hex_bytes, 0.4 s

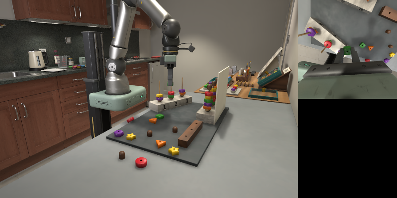R 92 165 820, 0 100 0, -13 0 -99, 22. Base. Camera 314, 0 28 96, 100 2 0

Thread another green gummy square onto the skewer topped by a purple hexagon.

9B045365A7E580284CD0B800800800
